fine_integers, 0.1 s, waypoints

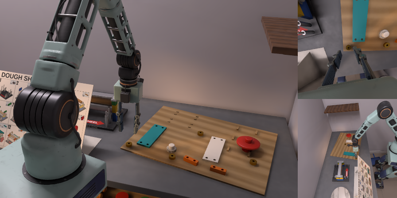R 467 58 896, 0 1 -100, 26 -97 -1, 46. Base. Camera -392 -474 1509, 80 41 -44, 47 -88 2
46672,5799,89635,-31069,-4048,49,4631,0,0,0

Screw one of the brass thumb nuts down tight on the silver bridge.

46331,5164,87035,-31008,-4617,81,4631,-52,52,2
